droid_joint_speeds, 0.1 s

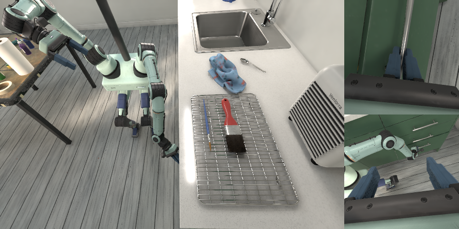R joints -21 -9 3 91 22 72 112, 280 -34 861, 11 74 -66, 99 -14 0, 94. L joints 13 76 -4 70 49 -48 89, 477 372 204, 50 61 -61, 0 -70 -71, 12. Torso joints 126. Camera 867 396 1222, -61 -7 -79, -2 100 -7

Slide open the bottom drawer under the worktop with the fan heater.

[-0.01, 0.01, 0.01, 0.00, -0.01, -0.01, 0.02, 0.00, -0.29, 0.15, 0.15, -0.04, 0.27, -0.29, -0.11, 1.00, 0.000]
